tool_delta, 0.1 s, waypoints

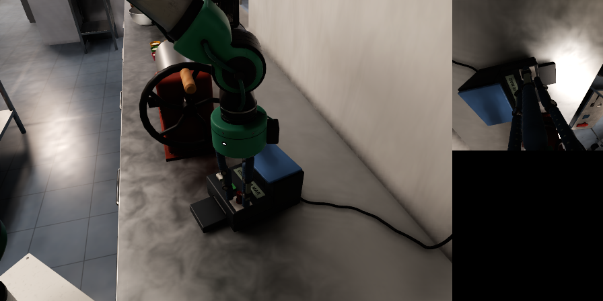R 10 505 492, 0 100 0, -53 0 -85, 30. Camera 589, -2 62 79, 100 4 0

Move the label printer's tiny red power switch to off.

R500500499499500501470
